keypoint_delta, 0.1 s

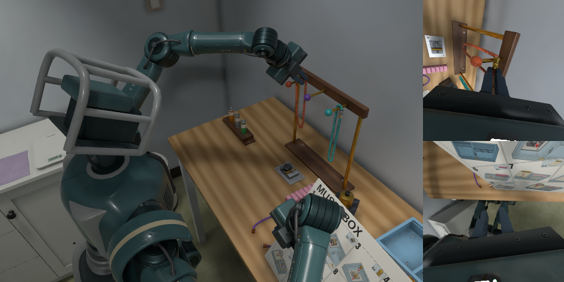R 92 685 425, -22 91 36, 47 42 -78, 24. L 221 541 877, 58 76 29, 69 -64 33, 6. Base. Camera 1690, -7 65 75, 99 11 0

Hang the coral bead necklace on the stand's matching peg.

R500500500 L500500500495503498503495502 B500500500
